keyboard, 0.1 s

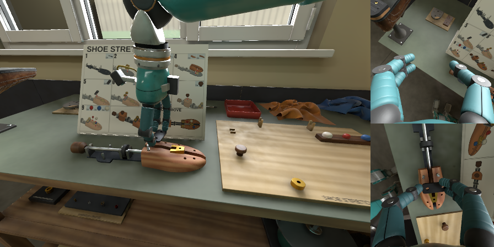R -67 171 282, -8 99 11, 17 -10 98, 37, tips 0 -27 145, 12 21 145, -12 33 148. L -395 -6 263, -23 79 58, 93 0 37, 69, tips 0 44 145, 12 -43 147, -12 -43 147. Base. Head -7 28. Camera 253, 0 46 89, 100 0 0

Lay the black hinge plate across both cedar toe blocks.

R> a3 s1 i1 q1 l1 x15
